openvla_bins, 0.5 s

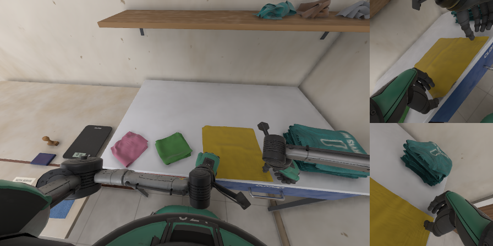R 342 189 488, -1 64 77, 100 5 -3, 26, tips 15 26 124, 21 67 125, 4 67 126, -12 68 122, -27 70 110. L 99 190 491, 5 59 81, -40 75 -52, 29, tips 15 -25 125, 21 -69 125, 4 -69 125, -12 -70 122, -28 -72 109. Base. Head 6 46. Camera 1353, -1 -65 -76

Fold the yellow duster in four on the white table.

140 125 123 128 127 123 104 128 123 128 128 133 128 128 134 128 128 133 128 128 133 128 120 132 117 125 127 128 111 128 133 128 128 123 128 128 123 128 128 123 128 128 123 128 128 128 128 128 128
